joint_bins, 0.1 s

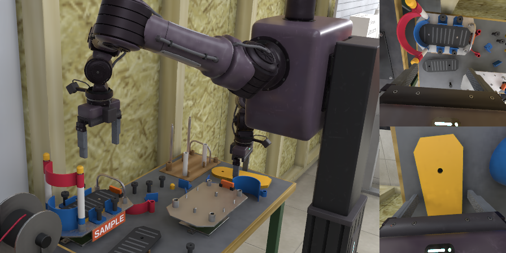R joints 70 66 -119 110 -45 -22 117, 321 -294 15, 0 -1 -100, -16 99 0, 110. L joints 130 55 -135 111 -72 15 140, 458 305 279, 0 0 -100, 0 -100 0, 110. Torso joints 782. Base. Camera -336 1147 760, 49 -80 -34, -84 -54 5

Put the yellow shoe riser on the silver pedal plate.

128 128 128 128 128 128 128 255 128 128 128 128 128 128 128 255 128 128 128 128
